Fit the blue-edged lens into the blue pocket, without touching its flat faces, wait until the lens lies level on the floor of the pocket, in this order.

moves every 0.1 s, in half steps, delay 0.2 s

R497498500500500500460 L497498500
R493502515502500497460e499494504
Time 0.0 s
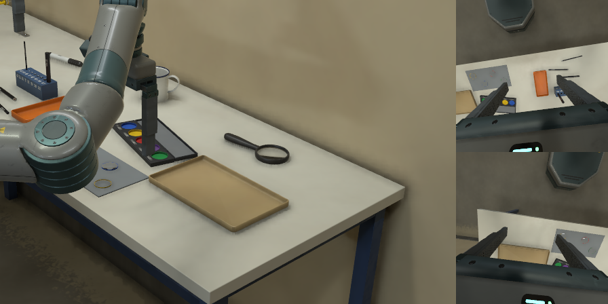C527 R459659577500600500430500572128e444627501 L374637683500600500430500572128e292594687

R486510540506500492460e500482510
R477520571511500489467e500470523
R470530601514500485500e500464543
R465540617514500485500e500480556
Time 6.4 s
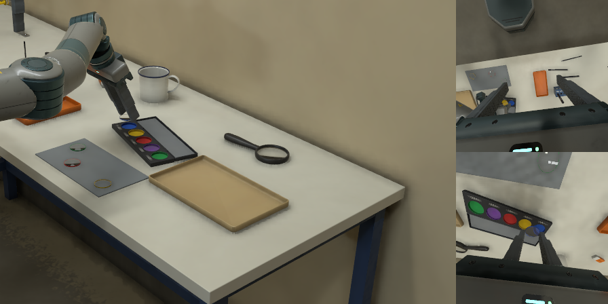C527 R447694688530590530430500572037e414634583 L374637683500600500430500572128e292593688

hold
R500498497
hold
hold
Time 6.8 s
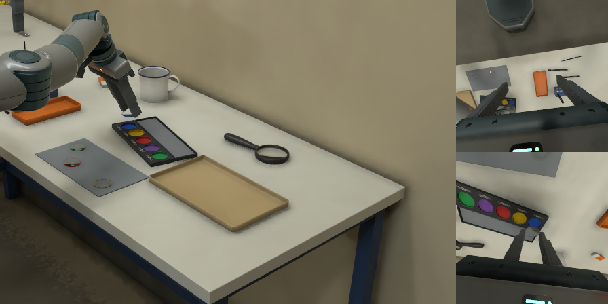C527 R448694692531590530430500572037e408634588 L374637683500600500430500572128e292593688

R497508498
R496520499
R494528501
R496530502
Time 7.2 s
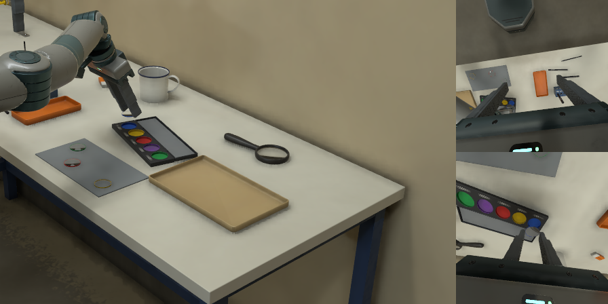C527 R448695693532590531430500572037e408634588 L374637683500600500430500572128e292593688

R497526500
R498522496
R499516494
R499510494
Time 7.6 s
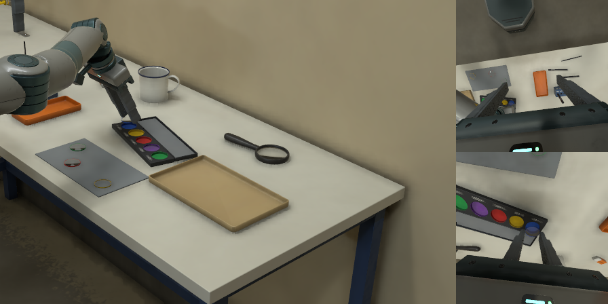C527 R447700694531590531430500572037e407637589 L374637683500600500430500572128e292593688

hold
R498500496
hold
hold
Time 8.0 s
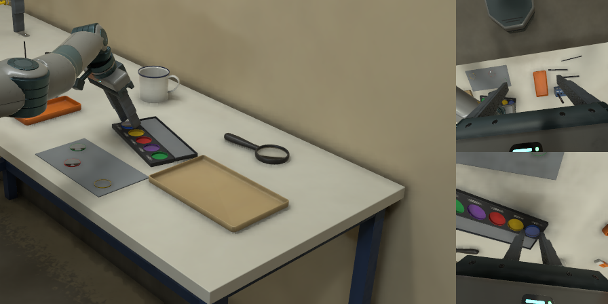C527 R447702693532590531430500572037e407638589 L374637683500600500430500572128e292593688

hold
hold
R499496494
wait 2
R499496494
hold
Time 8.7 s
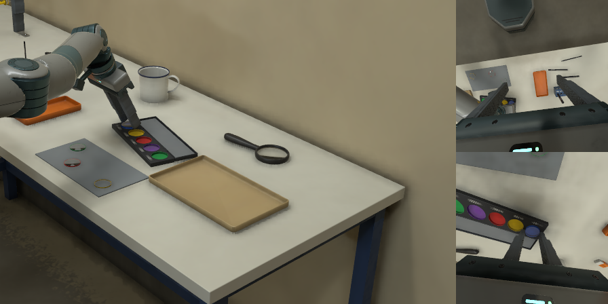C527 R447702693532590531430500572037e407638589 L374637683500600500430500572128e292593688

hold
hold
R498498496500500500509
hold
hold
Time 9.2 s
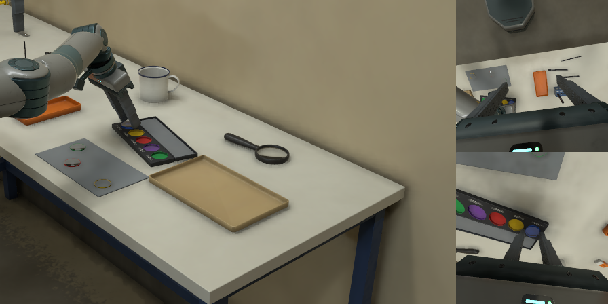C527 R447702693532590531430500572037e407638589 L374637683500600500430500572128e292593688

hold
hold
L500498497
hold
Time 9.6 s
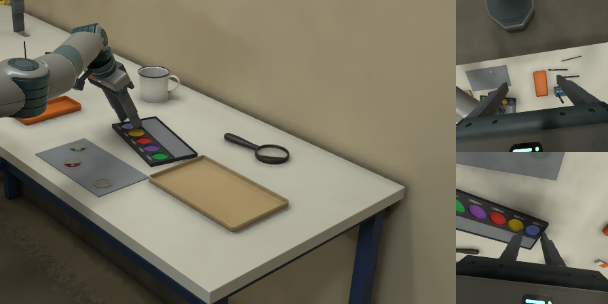C527 R447702693532590531430500572046e407638589 L374637683500600500430500572128e292593688

hold
R499478494
R498456493500500500540
R495422491500500500540
R490400487500500500540
R484382482500500500540
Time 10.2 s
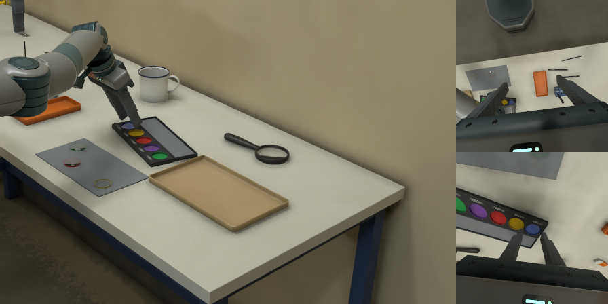C527 R447700693532590531430500572046e407637588 L374637683500600500430500572128e292593688

R480380477500500500540
R478394476500500500530
R480418477
R485450483
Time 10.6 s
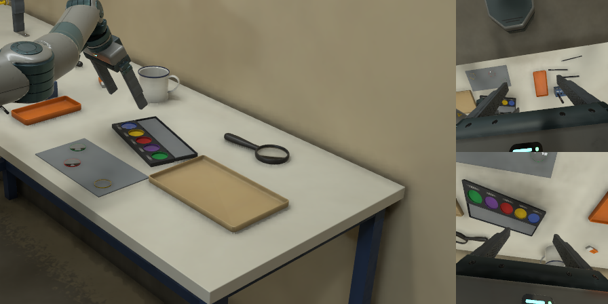C527 R445683691532590531430500572127e411628586 L374637683500600500430500572128e292593688

hold
hold
hold
hold
